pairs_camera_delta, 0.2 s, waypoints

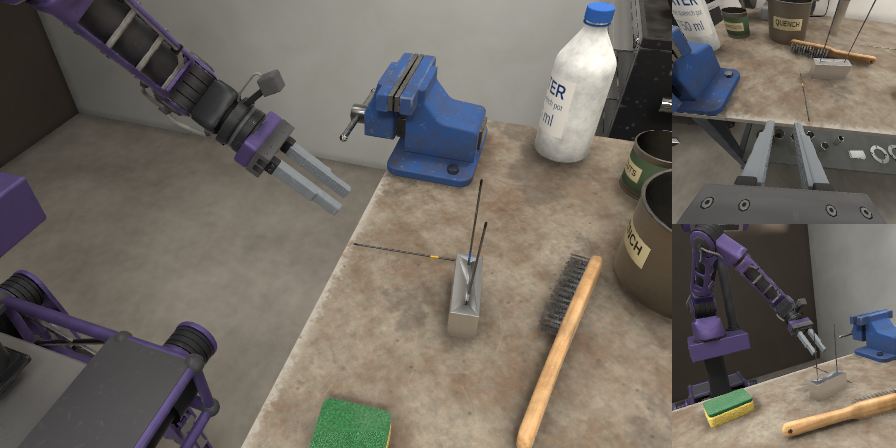R 0 -37 710, 80 58 15, -34 64 -69, 28. Camera 479, -4 -75 -66

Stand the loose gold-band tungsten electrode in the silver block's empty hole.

position x=+14 y=+14 z=-26 rotation rx=-0.3 ry=-1.0 rz=-1.8 grip=-4
